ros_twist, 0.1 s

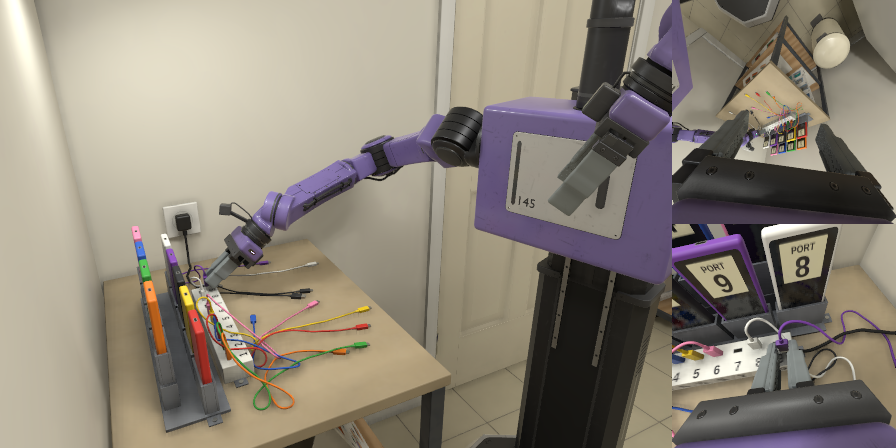R 502 -573 838, 73 -26 -63, -32 -95 2, 15. L 348 98 1158, 17 -48 -86, 94 34 0, 94. Base. Camera 926 333 1343, -61 -70 -37, -74 67 -3

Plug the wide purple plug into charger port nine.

right_twist: {linear: {x: 0.020, y: 0.016, z: -0.001}, angular: {x: -0.03, y: 0.02, z: 0.00}}
right_gripper: {position: 0.000}
left_twist: {linear: {x: 0.000, y: 0.000, z: 0.000}, angular: {x: 0.00, y: 0.00, z: 0.00}}
left_gripper: {position: 0.094}
cmd_vel: {linear: {x: 0.000, y: 0.000}, angular: {z: 0.00}}
